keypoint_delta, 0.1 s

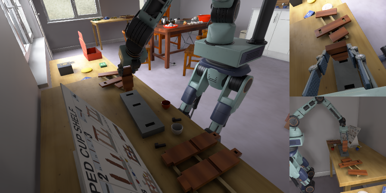R -97 293 688, -27 71 65, 92 0 39, 52. Base. Camera 459, -3 54 84, 100 5 0

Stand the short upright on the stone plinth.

R502509497508499505492499497
